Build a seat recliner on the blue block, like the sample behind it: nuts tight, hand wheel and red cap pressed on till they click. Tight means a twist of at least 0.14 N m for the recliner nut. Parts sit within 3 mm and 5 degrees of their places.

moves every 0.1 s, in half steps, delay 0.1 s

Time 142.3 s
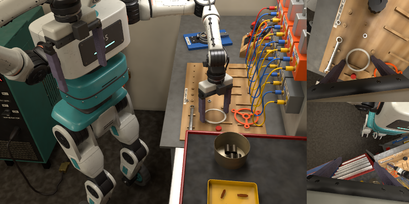C541 R444629425500600500564500577128e376591415 L547735488501599490589504546105e542650568

L500500500500500500478
hold
hold
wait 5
L501470506
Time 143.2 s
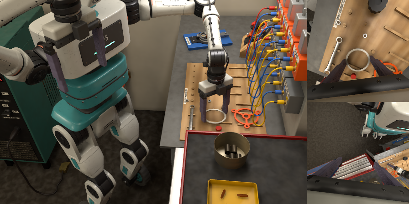C541 R444629425500600500564500577128e376591415 L547735488501599490589504546094e542650568

L503442517
L506432542502498501500
L507436569504496501500
L508454589
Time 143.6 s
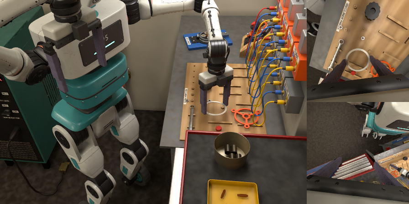C541 R444629424500600500564500577128e376591415 L547725493501599490589504546094e542647574

L509474602503498502500e472488589
L510490608503498502500
L510498608503498502500
R500500500 L510500608504498501500
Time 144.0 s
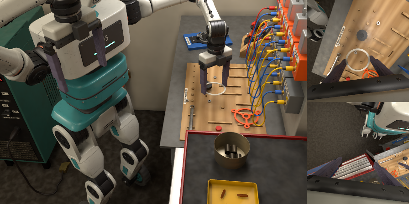C541 R444629425500600500564500577128e376591415 L549718517501600491588503548094e532645599

L510500608
L510500608503498499500
L510502608503498502500
L510502608503498502500
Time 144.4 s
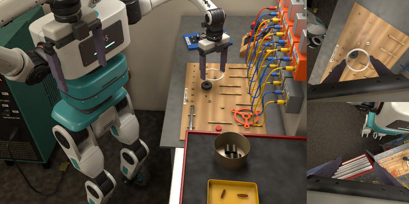C541 R444629425500600500564500577128e376591415 L551717538501600493587503549094e522647613

L511500606503498499500
L513500607503498499500
L512500609504496501500e435516541
L510500608
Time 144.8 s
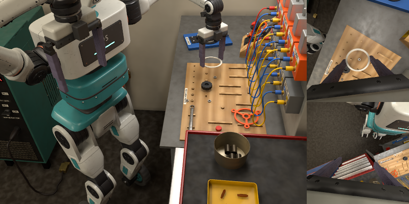C541 R444629425500600500564500577128e376591415 L553718566500600494586503551094e503650628

L511502606504498501500
L510502608504498501500
L510500608
L511500606503498499500
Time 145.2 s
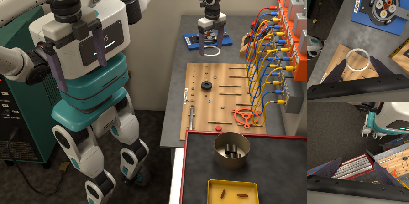C541 R444629425500600500564500577128e376591415 L555718587500600496585502552094e493652632

L513500607e466504511
L513500607504498498500e470508509
L510500608506496499500e479504506
L510500608e486502503
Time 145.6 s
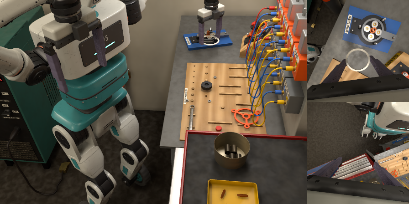C541 R444629425500600500564500577128e376592415 L557718611500600497585501553094e485653635

L511500606
L510506598503498499500
L510510583
L506524552
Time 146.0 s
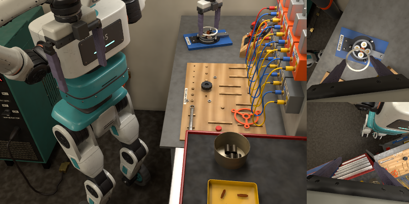C541 R444629425500600500564500577128e376591414 L559719636500600498584501555094e484652635

L504538522503498499500
L504540505
L503536499
L501522498
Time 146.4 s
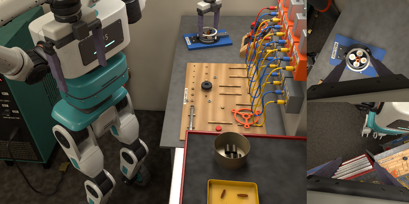C541 R444629425500600500564500577128e376591414 L559725641500600500583501556094e485653635

hold
hold
hold
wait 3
L500502500501500498500
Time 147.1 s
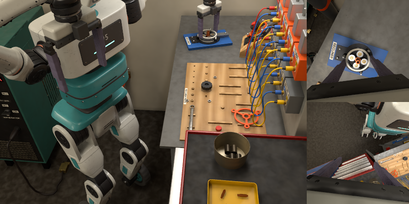C541 R444629425500600500564500577128e376591415 L559728641500600500583500556094e485653635

L501504498502500497500
L500506500502500497500
L500508500
hold
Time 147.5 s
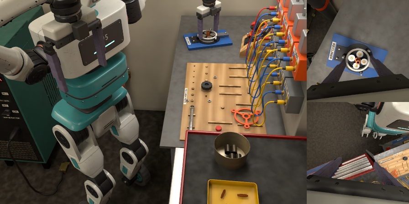C541 R444629425500600500564500577128e376591415 L559729641502600501583498556094e484653635

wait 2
L500504500
L500506500
L500508500
Le497510501
hold
L502502501e494494501
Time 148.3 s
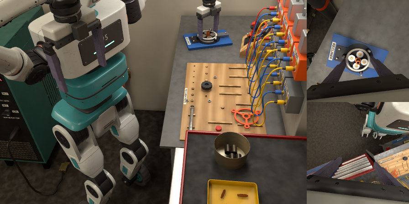C541 R444629424500600500564500577128e376591415 L559729641501600500583499555094e484654635

hold
L500502500
hold
hold
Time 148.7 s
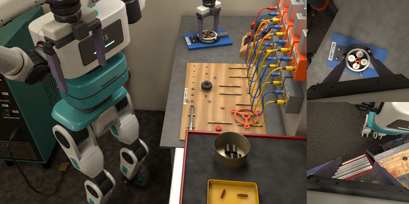C541 R444629424500600500564500577128e376591415 L559729641502600501583498556094e484653635

hold
L500502500500500500510
L500502500500500500509
hold
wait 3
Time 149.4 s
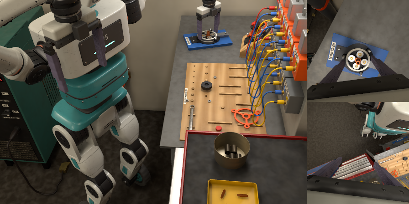C541 R444629425500600500564500577128e376591415 L559730641502600501583498556103e484653635

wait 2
L502476487500494500500
L503452466500488500520
L506454437500484500500
L509468410499484502500
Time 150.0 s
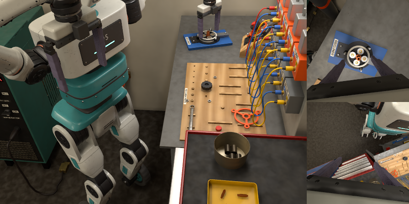C541 R444629425500600500564500577128e376591415 L560723636502600501579498561103e484651635

L511482397499486502500
L512492392499488502500e534502489
L510498391498488499500e538506487
L510500391498486499500
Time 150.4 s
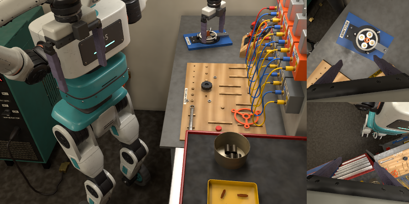C541 R444629425500600500564500577128e376591414 L563719613502600501572498569123e491651633

L510500394499486502500
L510500394499486502500
L512500392497486501500
L510500391497486501500
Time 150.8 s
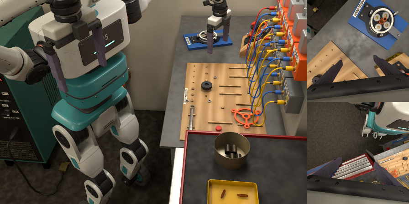C541 R444629425500600500564500577128e376591414 L565719592501600502565498576123e500650629

L509500393497486501500
L510500394498486499500
L512500392500486500500
L512500392499486502500
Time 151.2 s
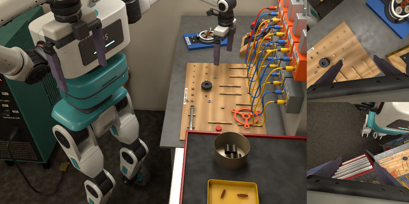C541 R444629425500600500564500577128e376591415 L568719568501600501557499582123e514647620

L512500392497486501500
L512500392498486499500
Re500500500 L509500393498486499500e552486422
L509500393498486499500
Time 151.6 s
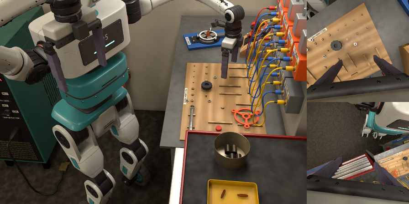C541 R444629425500600500564500577128e376591415 L571720541501600501546499589123e531645601

L512498392498486499500
L512500392499488502500
L512500392499488502500
L510500394498486499500
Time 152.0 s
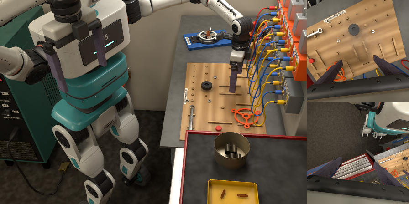C541 R444629425500600500564500577128e376591415 L574719517500600501536499593123e540644580

L510502394498488499500
L510508394498488499500e508500397
L510520398498486499500
L511530411499486497500
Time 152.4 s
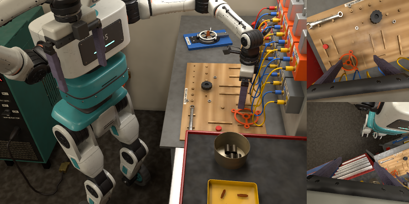C541 R444629425500600500564500577128e376591415 L576720496499600501528500596123e543644562

L507538442498486499500
L503536473498488499500
L503522492
hold
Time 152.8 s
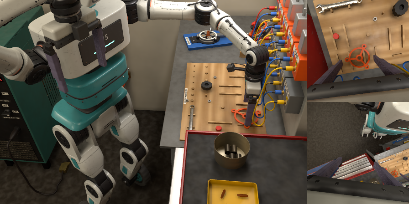C541 R444629424500600500564500577128e376591415 L578728482499600500517500599123e542649547

hold
hold
hold
L500512500
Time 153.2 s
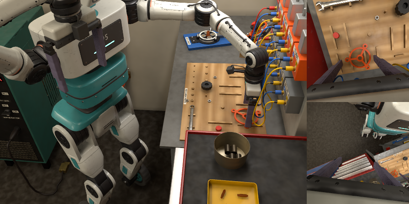C541 R444629425500600500564500577128e376591415 L578728482500600500517500599123e542649547

L500522500
L498524499
L498520499
L500512500
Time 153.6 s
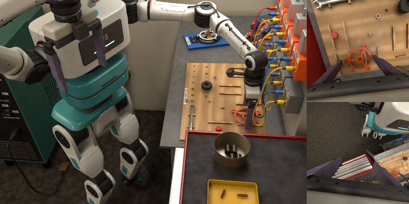C541 R444629425500600500564500577128e376591415 L578732482500600500517500599123e542651546

L500504500
hold
L500502500500500500479
hold
hold
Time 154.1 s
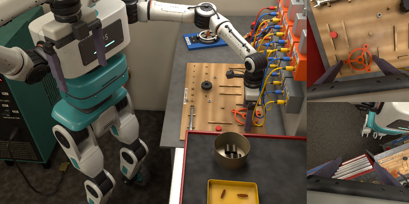C541 R444629425500600500564500577128e376591415 L578734482500600500517500599123e542652546

hold
hold
hold
hold
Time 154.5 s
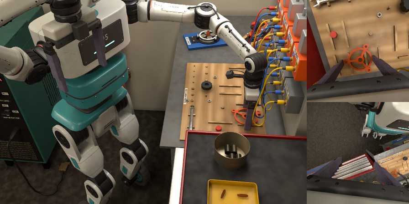C541 R444629425500600500564500577128e376591415 L578734482500600500517500599114e542652546

hold
L499472509500494500500
L497446522500488500500
Re500500500 L497438548500484500500e508462556
L492446577501482503500e506464581
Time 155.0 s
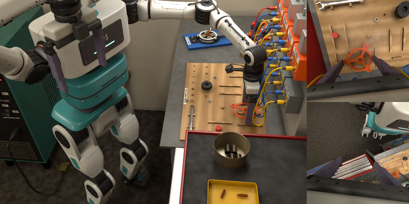C541 R444629424500600500564500577128e376591415 L577726486501600500511500599114e542649550

L492462595501482503500
L490482606502484501500
L490492606502486501500
L490498606501486503500
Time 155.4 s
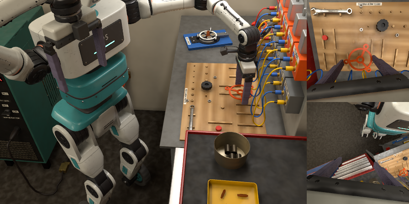C541 R444629425500600500564500577128e376591415 L575720507501600500498500600114e542644571

L491500607501486503500
L491500607500486500500
L490498606500486500500
L490498606502484501500
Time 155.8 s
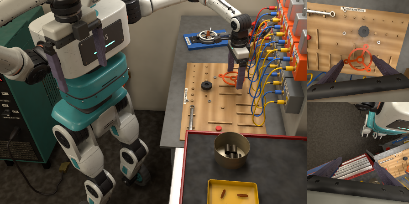C541 R444629425500600500564500577128e376591415 L573719531501600499487501599114e536645593

L491500607502484501500
L491500604502486501500
L490500606502486501500
L490498606502486501500
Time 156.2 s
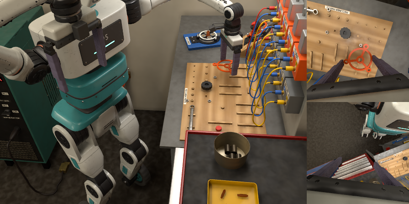C541 R444629425500600500564500577128e376591415 L570719557500600500474500597114e521647614

L490498606502486501500
L492500605500484500500
L492500605500484500500e438514543
L490500606502486501500e442516536
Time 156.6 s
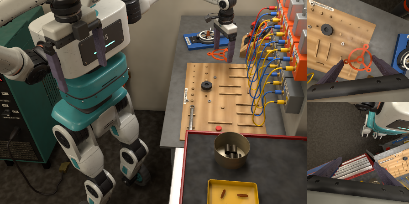C541 R444629425500600500564500577128e376591415 L568719578500600499464501593114e510648623

L490500606502486501500e446512531
L491500604502486501500e449510526
L490498606503484499500
L492498605501484498500
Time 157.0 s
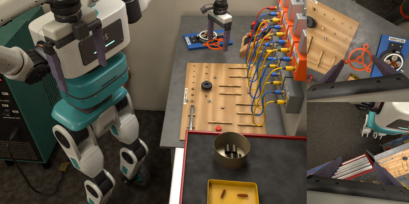C541 R444629425500600500564500577128e376591414 L565719601500600500454500589114e497651631

L492500605500488500500
L490502606502490501500
L490502602503488499500
L493506594503486499500
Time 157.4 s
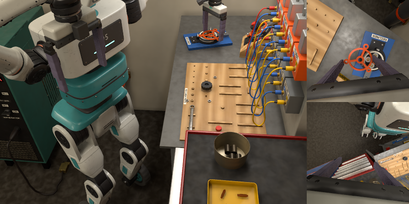C541 R444629425500600500564500577128e376591415 L562720628500600499445500583114e487651634

L495512573502486501500e494508501
L496514545500488500500
L498508521501492498500
hold
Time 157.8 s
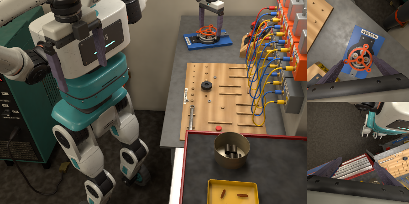C541 R445629425500600500564500577128e376591415 L561722639500600499438501578114e486653634

hold
L500500500
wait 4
L502500501
L502504501
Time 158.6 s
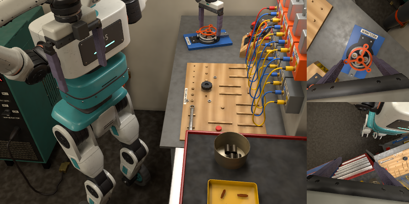C541 R444629425500600500564500577128e376591415 L561722639500600500438500578114e486653635

L500508500
L500508500
L500508500
L500508500
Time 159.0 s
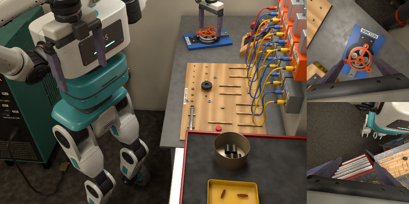C541 R444629425500600500564500577128e376591415 L561724639500600500437500578114e486653635

L498508499
L498508499
L500508500
L500508500
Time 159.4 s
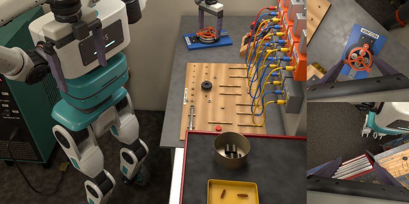C541 R444629425500600500564500577128e376591415 L561726639500600500438500578114e486653635

L500508500
L500508500
L500508500
L500506500
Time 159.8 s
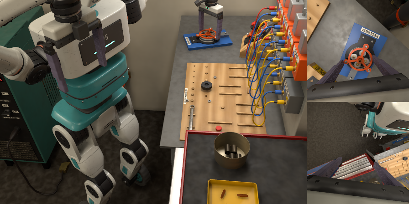C541 R444629425500600500564500577128e376591415 L561728639500600500438500578114e486653634

hold
hold
L500504500500500500510
L500504500500500500509
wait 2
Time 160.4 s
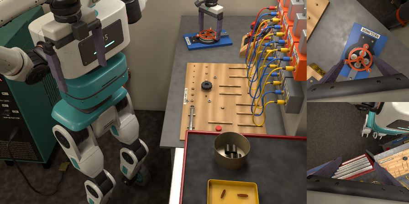C541 R444629424500600500564500577128e376591415 L561728639500600500438500578122e486653634

hold
hold
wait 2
L500474500
L499450497
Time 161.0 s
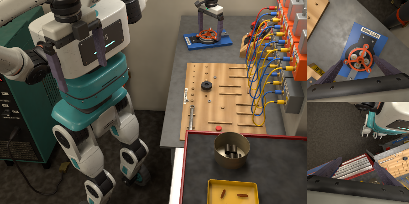C541 R444629425500600500564500577128e376591415 L561729639500600500438500578123e486653634

L498450484
L498462463500496500460
L495478432499496502460
L493490406499496502460e504506498
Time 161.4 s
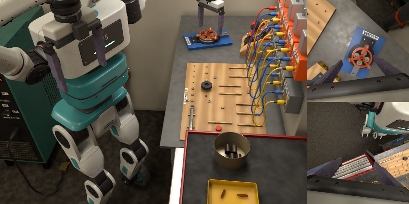C541 R444629425500600500564500577128e376591415 L561719635501600500437500577123e485652635

L493496395500496500500
L494500390500496500460
L493502392499494502460
L493500392499494502460
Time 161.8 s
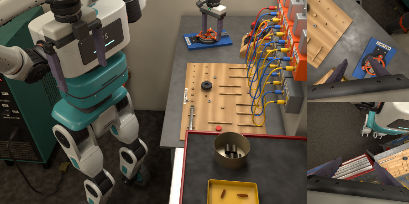C541 R444629425500600500564500577128e376590414 L560717613501600501434500575083e488652634

L493500392497496501460e539502485
L493500392497496501460
L493500392497496501469
L493502392499496502500
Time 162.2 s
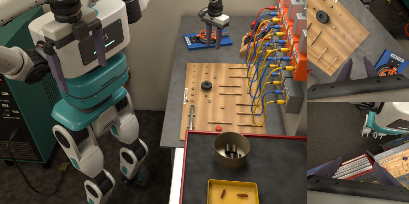C541 R444629425500600500564500577128e376591414 L559717586500600501431500572042e500650629

L493508395500496500500
L495516396498496499500
L493534406497494501500
L493550423497494501500
